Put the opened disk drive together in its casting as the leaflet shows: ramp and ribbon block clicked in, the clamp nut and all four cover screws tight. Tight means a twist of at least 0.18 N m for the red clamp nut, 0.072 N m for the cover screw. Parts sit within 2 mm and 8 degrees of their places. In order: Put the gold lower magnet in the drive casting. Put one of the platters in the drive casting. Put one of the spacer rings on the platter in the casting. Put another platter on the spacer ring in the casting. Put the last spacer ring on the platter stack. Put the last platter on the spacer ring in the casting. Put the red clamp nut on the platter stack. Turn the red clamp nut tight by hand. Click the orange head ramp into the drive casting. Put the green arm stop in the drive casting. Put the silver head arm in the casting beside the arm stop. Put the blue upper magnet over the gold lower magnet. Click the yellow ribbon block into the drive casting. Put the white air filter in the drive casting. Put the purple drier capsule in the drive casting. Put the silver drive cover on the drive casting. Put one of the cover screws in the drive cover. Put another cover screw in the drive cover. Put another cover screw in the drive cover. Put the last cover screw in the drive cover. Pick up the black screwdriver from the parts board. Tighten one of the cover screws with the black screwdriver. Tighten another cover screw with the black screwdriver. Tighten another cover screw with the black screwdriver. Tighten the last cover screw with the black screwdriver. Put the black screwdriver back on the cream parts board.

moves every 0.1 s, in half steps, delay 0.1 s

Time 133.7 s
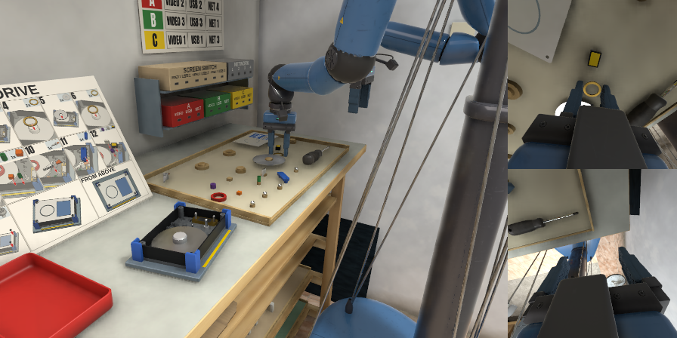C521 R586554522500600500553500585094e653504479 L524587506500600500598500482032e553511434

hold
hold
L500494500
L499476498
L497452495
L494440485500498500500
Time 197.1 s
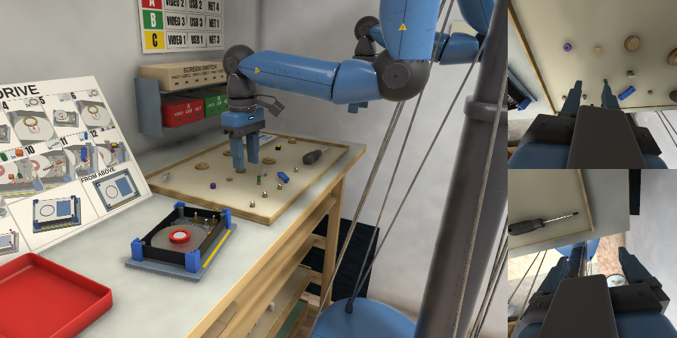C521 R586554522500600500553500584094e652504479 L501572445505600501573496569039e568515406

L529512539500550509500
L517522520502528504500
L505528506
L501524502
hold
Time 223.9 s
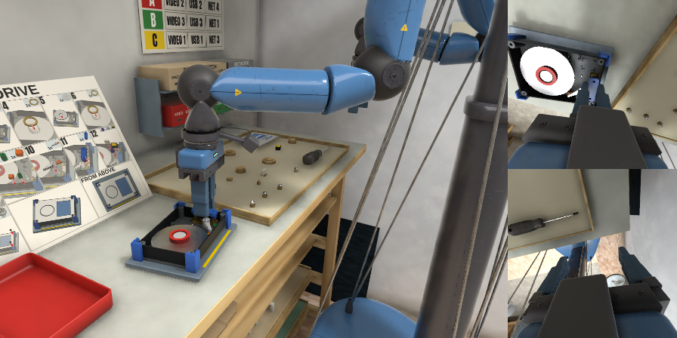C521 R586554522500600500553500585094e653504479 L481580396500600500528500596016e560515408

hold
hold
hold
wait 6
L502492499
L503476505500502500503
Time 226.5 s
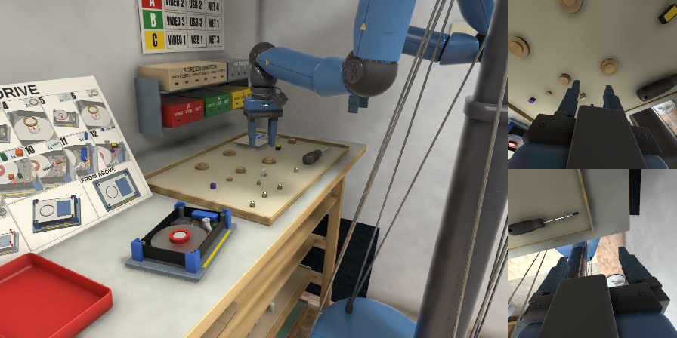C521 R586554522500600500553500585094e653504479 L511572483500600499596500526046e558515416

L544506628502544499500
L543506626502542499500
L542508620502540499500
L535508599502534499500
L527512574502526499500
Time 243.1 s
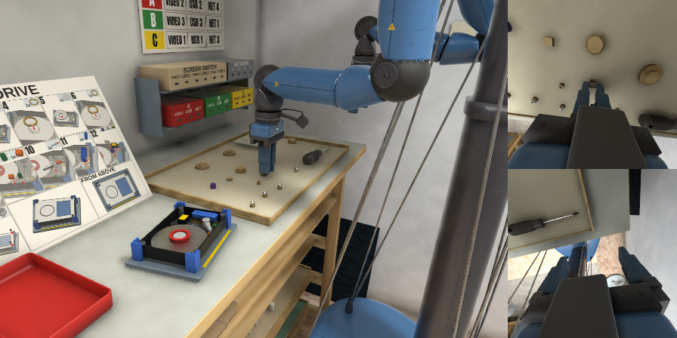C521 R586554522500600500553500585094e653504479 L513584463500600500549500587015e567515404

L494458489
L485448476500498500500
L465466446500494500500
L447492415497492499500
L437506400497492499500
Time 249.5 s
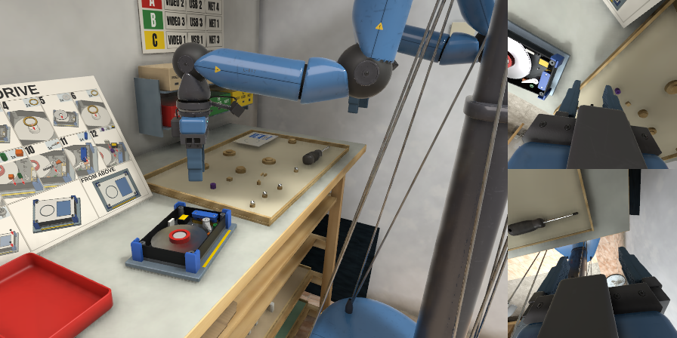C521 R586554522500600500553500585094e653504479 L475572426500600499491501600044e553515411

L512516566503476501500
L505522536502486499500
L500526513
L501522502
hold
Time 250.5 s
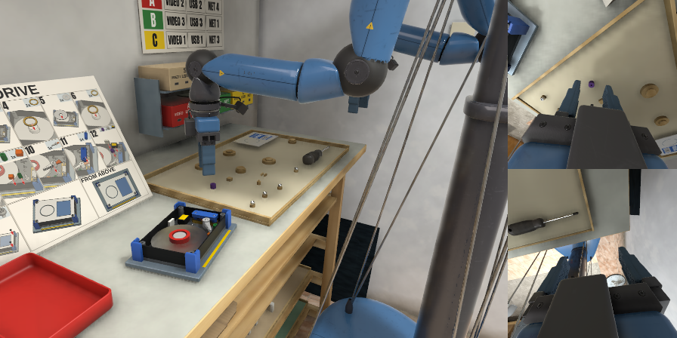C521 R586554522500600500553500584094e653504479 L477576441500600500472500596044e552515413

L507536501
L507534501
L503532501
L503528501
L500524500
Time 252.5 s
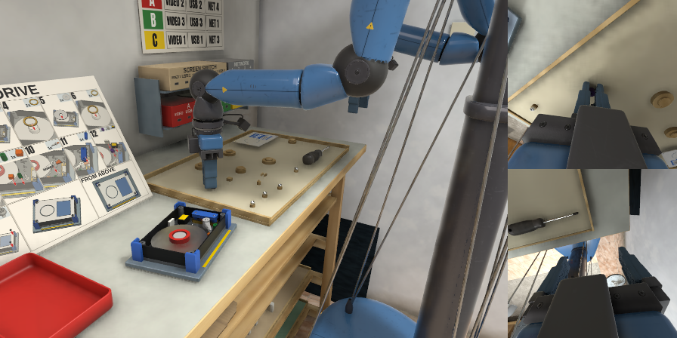C521 R586554522500600500553500585094e653504479 L479585441500600500472500596013e552515413

L499476498
L499454494
L499444480500496500500
L495460442500480500500
L493486404500466500500
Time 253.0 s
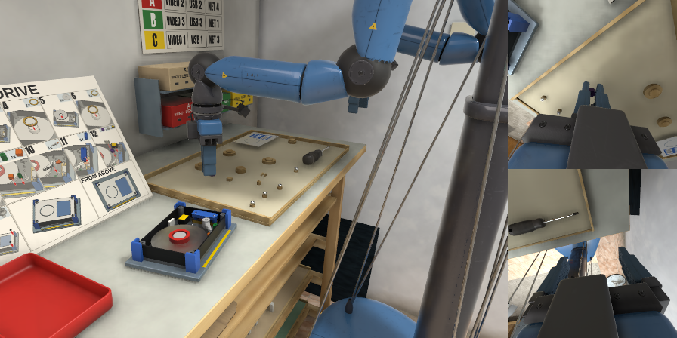C521 R586554522500600500553500585094e652504479 L478575439500600500471500596013e554515412

L491502383500460500500
L488506376497460499500
L488508376497460499500
L490508384498462501500
L492510403498466501500
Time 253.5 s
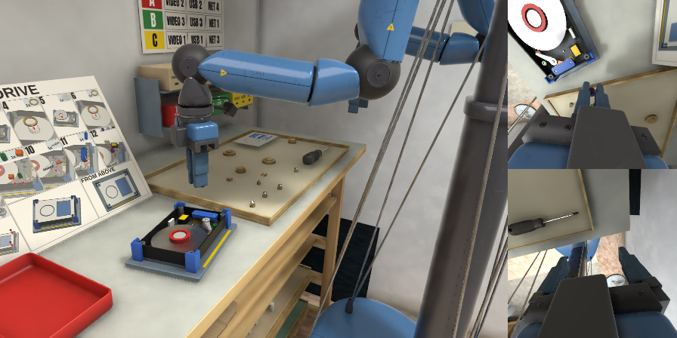C521 R586554522500600500553500584094e652504478 L476572409500600501440499580013e556515409

L494510422497474499500
L496514448497484499500
L497518472498490501500
L498522488
L500522496
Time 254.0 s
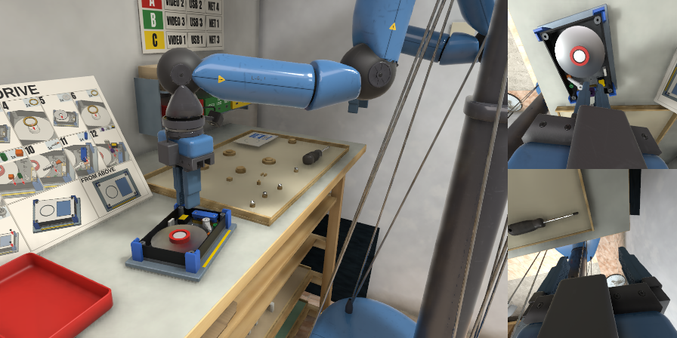C521 R586554522500600500553500584094e652504479 L475573391500600500425500566013e553515407

hold
hold
L500508500
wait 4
L501514502
L501520502
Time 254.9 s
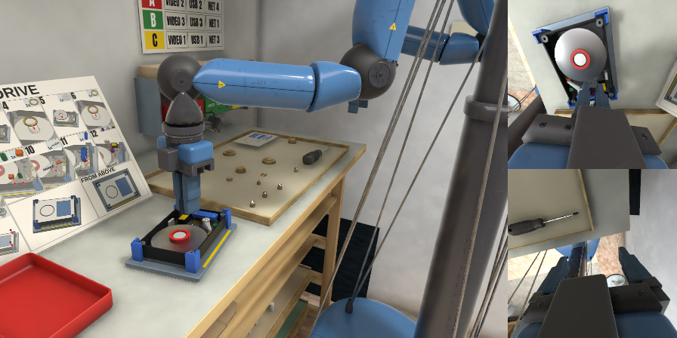C521 R586554522500600500553500585094e653504479 L475575390500600500424500565013e553515407

L501522502
L500520500
L500516500
hold
hold
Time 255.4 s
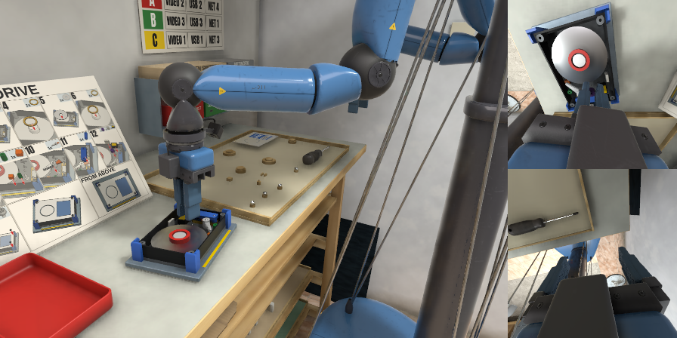C521 R586554522500600500553500585094e653504479 L475578391500600500424500565013e553515407

hold
L500510500
L500512500
L500514500
L500516500
L500518500
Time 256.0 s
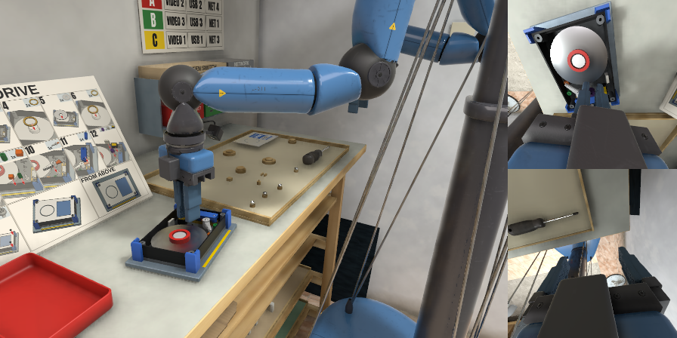C521 R586554522500600500553500585094e653504479 L475580391500600500424500565013e553515407

L502516499
L502516499
L500516500
hold
L500510500
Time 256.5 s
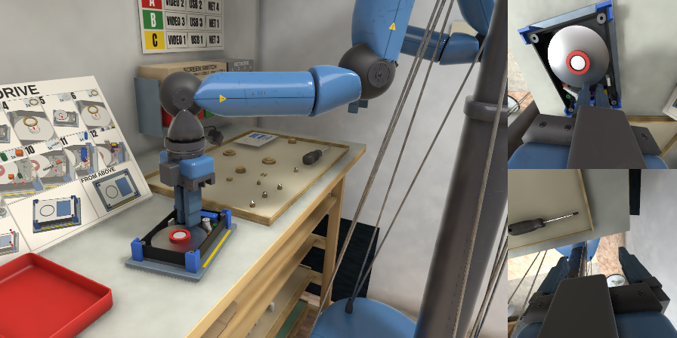C521 R586554522500600500553500585094e653504479 L475582390500600500424500565013e553515407

L500508500502500499514
L500508500502500499505
hold
hold
hold
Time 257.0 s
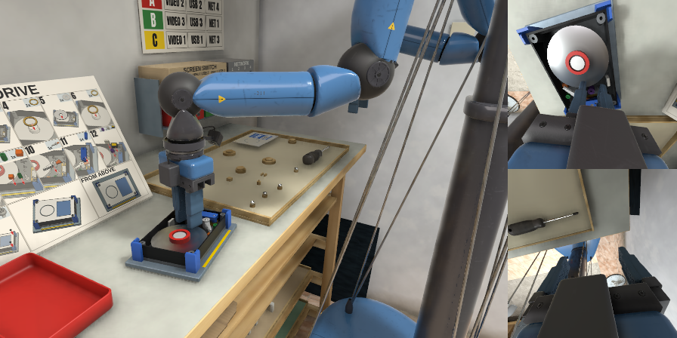C521 R586554522500600500553500584094e653504479 L475582391500600500424500565027e553515406

hold
hold
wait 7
R486512507498500501494 L500494500
R466516517496500502477 L502476504
R438522532495498503500 L505464522500506500500
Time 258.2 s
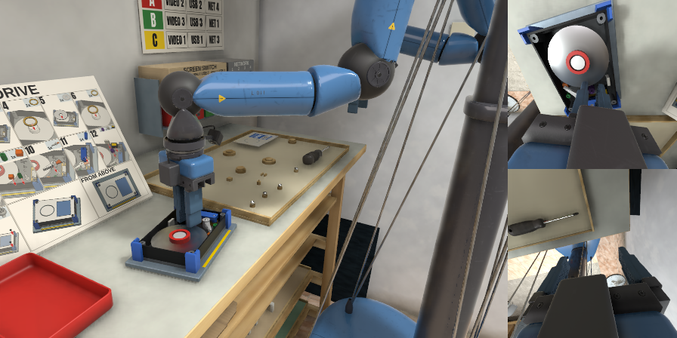C521 R585554523500600500553500584094e651505479 L475581390500600500424500565018e553515406

R413528545491498505460 L509460547502514499504
R396534551489498506473 L514478583504524500500
R387536556490498507467 L518498612507532501500
R384534558490496507500 L522508626507536501500
R386534559490496507488 L523508628509536500500
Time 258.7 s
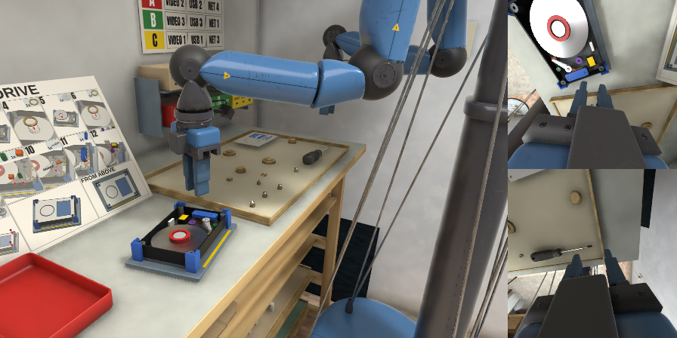C521 R561560534496600492552509585036e628514494 L478572407500600503436497577022e558515408

R385534557490498507500 L523508628509538500500
R385534557490498507500 L523508628510538502500
R389532555490498507500 L523508628510536502500
R398532551491498509500 L523510628509536500504
R420530541493500508500 L524508629509538500500
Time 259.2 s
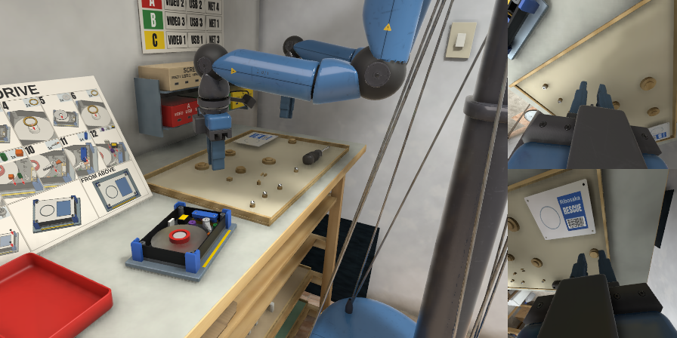C521 R529568549491598482549521585024e599513514 L483572442501600510466491594022e558515410

R443530529496500505500 L524506629510538502500
R470530516 L523508628510536502500
R491530505499500503500 L525508627511536499500
R502524499 L526506628509538500500
L526506628510538502500
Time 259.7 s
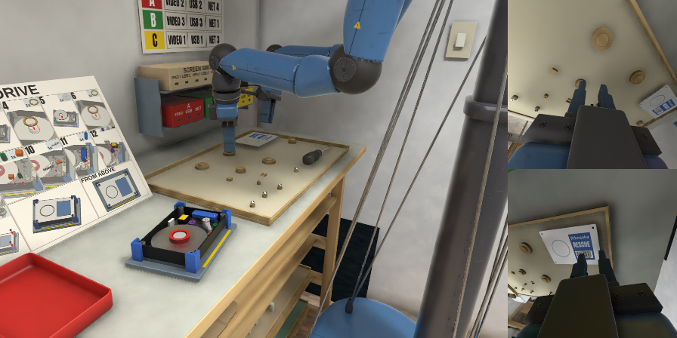C521 R515574556488597477547526584024e587509523 L489572477505599516500484599026e550514419

R500508500 L524506629510536502500
L523506628510536502503
L522506621509536500500
L521508611509532500500
L516510588507526501495
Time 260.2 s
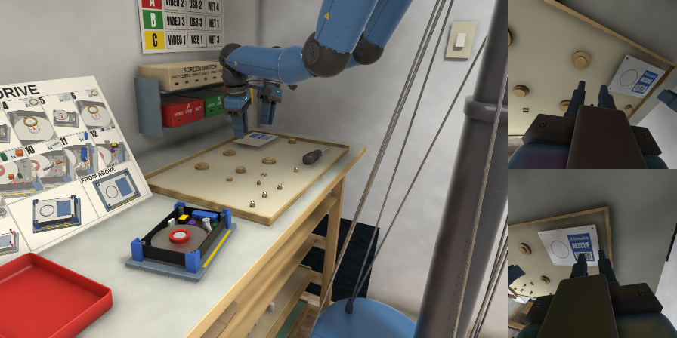C521 R515575556487596477547526584024e587509523 L496572511510597521534477591029e540508437

L512516563505520502500
L507522535
L502526512502502499505
L501522502
hold
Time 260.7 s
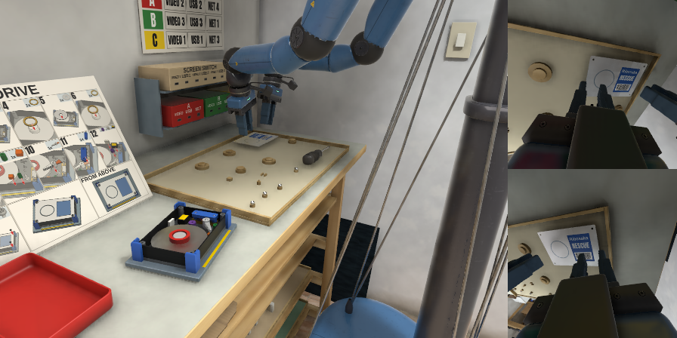C521 R515575556487596477547526584024e587509523 L498575526513597522547474585024e535501449

hold
hold
hold
R500512500 L500512500
R500518500 L500518500
R499528498 L501526502501502502500
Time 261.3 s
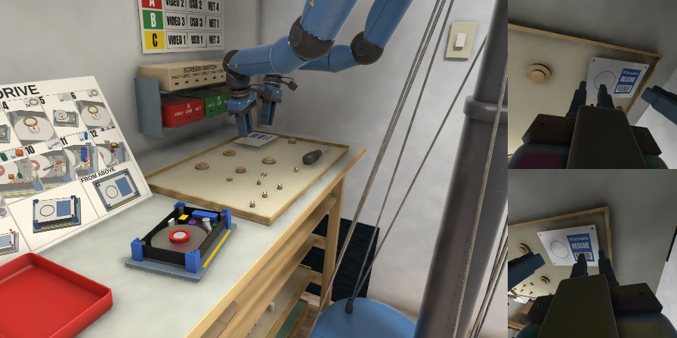C521 R515576556487596477547526584024e587509523 L498577526513597523547474585024e535501449

R499534498 L502532504
R497532499502500499500 L502530504
R497528499 L502526504
R500526500 L501522502
R502522499 L502522499
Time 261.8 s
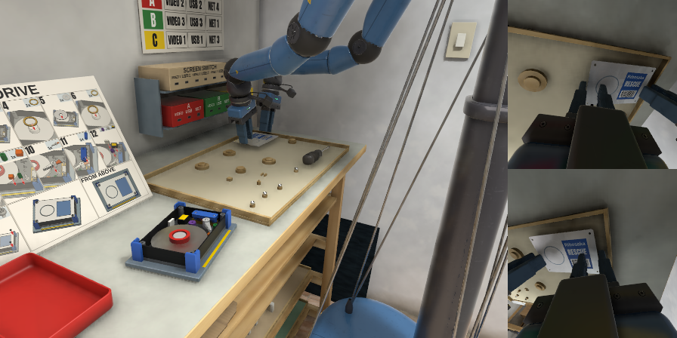C521 R515582556488597478547525584024e586508524 L499582527513597523548474584024e534499451

R502518499 L500520500
R499516498 L500516500
R497514495 L502510504
R495510491 L505508506
R495506491 L505508509
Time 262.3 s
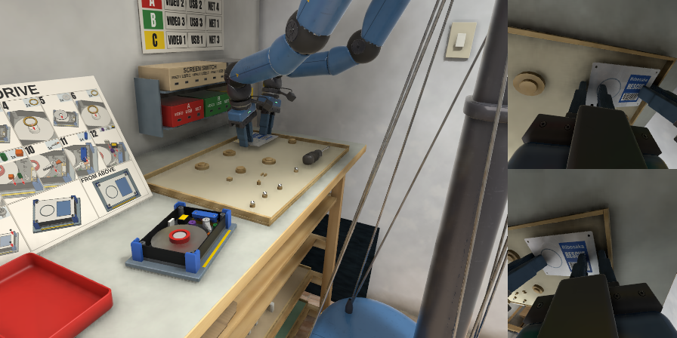C521 R514585555488597478547525584024e585508524 L499585527512597523548474584024e533498453

R496506493 L505508509
R496508493 L505506509
R495508491 L506506508500500500500
hold
hold
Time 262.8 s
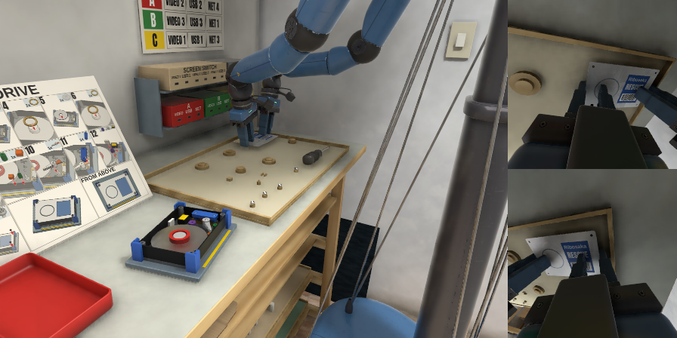C521 R514584554488597479548524585026e585508523 L499585528512597521548476584026e533497454

hold
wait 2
R497492490 L504490507
R496474488 L503472505
R494458480 L502454495
R490450467 L500446482
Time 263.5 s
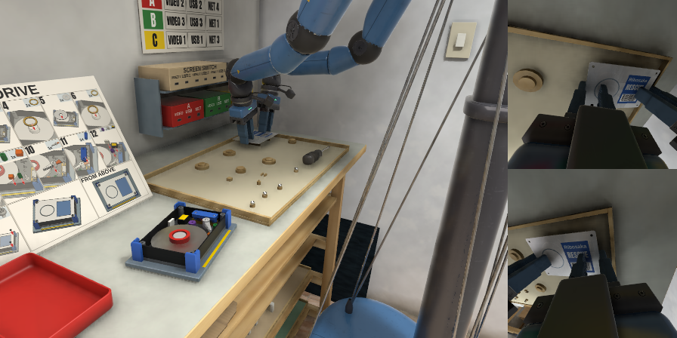C521 R514581554488597479548524585026e586508523 L499581528512597521548476585026e534499453

R483466446496498502500 L493464461
R478490428 L487490444
R475504421 L485504436
R475508421 L485506436
R476508422496498502500 L486508438504498498500
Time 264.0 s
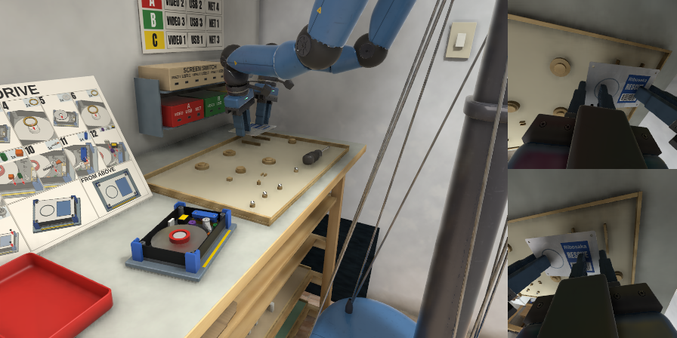C521 R510573541488597479547524585026e588510517 L496573515512597521547476585026e538506440

R478506426 L488506441
R482506439 L490506455
R487506457 L495506473
R492506475 L499508489
hold
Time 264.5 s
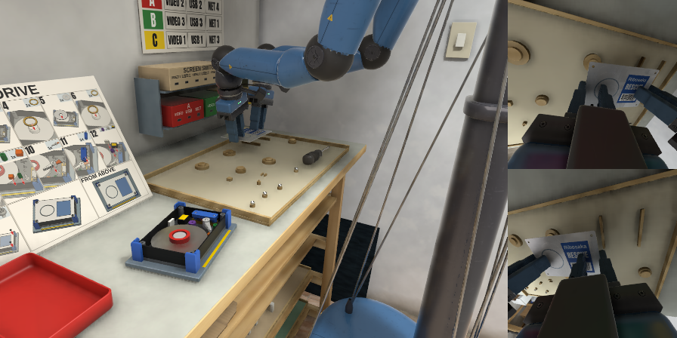C521 R506573526488597479547524585026e589511512 L492573500512597522547475585026e541510430

L504506507
R496508493
hold
hold
B500501501
